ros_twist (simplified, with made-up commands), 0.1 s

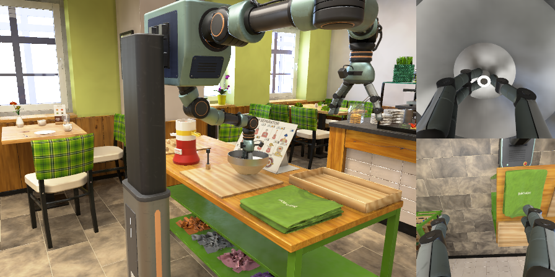R 393 -432 439, 0 0 -100, 0 100 0, 126, tips 0 -75 146, 12 74 147, -12 74 147. L 530 226 72, 0 0 -100, -36 -93 0, 10, tips 0 14 144, 12 -14 146, -12 -13 145. Base. Camera -482 -1002 562, 52 83 -21, 85 -53 0

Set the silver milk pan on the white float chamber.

right_twist: {linear: {x: -0.004, y: -0.001, z: 0.001}, angular: {x: 0.00, y: 0.00, z: 0.00}}
right_gripper: {position: 0.126}
right_thumb: {thumb_x: 0.000, thumb_y: 0.000, thumb_z: 0.000}
right_index: {index_x: 0.000, index_y: 0.000, index_z: 0.000}
right_middle: {middle_x: 0.000, middle_y: 0.000, middle_z: 0.000}
left_twist: {linear: {x: -0.046, y: 0.192, z: 0.130}, angular: {x: 0.00, y: 0.00, z: 0.00}}
left_gripper: {position: 0.000}
left_thumb: {thumb_x: 0.000, thumb_y: -0.020, thumb_z: -0.015}
left_index: {index_x: 0.000, index_y: 0.019, index_z: -0.014}
left_middle: {middle_x: 0.000, middle_y: 0.015, middle_z: -0.010}
cmd_vel: {linear: {x: 0.000, y: 0.000}, angular: {z: 0.00}}
